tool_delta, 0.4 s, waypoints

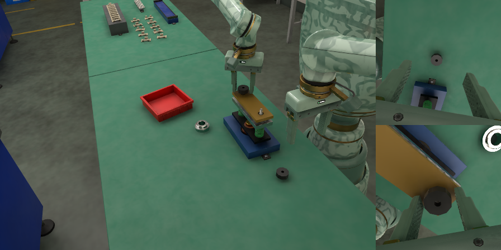R 136 529 836, 0 100 0, -95 0 31, 45. L 241 480 540, 1 100 0, -95 1 -31, 72. Base. Camera 687, -5 62 78, 100 8 0

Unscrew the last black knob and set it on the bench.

R500499500500500606500 L500500500 B500500500
